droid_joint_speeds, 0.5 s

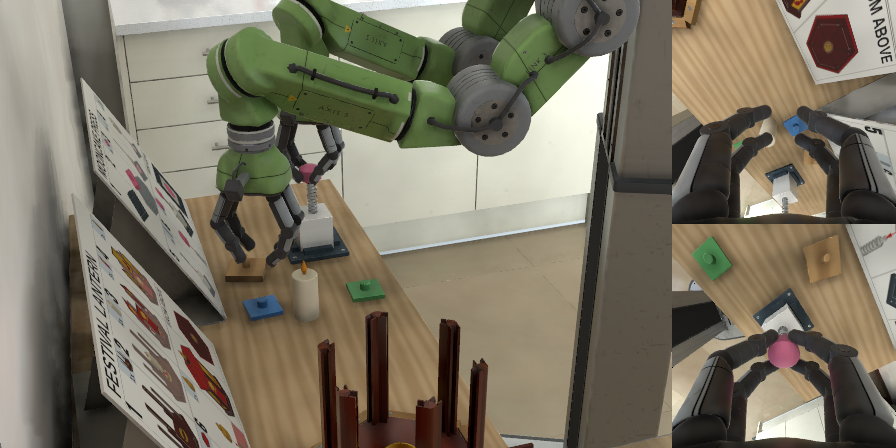R joints -32 -3 21 99 109 160 150, 393 -1 140, 1 0 -100, 99 -15 1, 9, tips 19 -13 145, 18 12 145, -18 13 145, -18 -12 145. L joints 15 -29 61 80 123 144 -76, 404 285 151, 0 0 -100, 100 -8 0, 27, tips 18 21 146, 18 -22 146, -18 -21 146, -18 21 146. Torso joints 813. Base. Camera 108 1306 721, 16 -88 -45, -99 -17 -3

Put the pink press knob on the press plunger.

[0.00, 0.00, -0.01, 0.00, 0.01, -0.01, 0.00, 0.89, 0.001, -0.024, 0.008, -0.004, 0.034, 0.013, -0.004, 0.032, 0.010, -0.004, -0.034, 0.012, 0.00, 0.00, 0.00, 0.00, 0.00, 0.00, 0.00, 0.79, 0.000, 0.000, 0.000, 0.000, 0.000, 0.000, 0.000, 0.000, 0.000, 0.000, 0.000, 0.000, 0.000, 0.000, 0.000, 0.000]
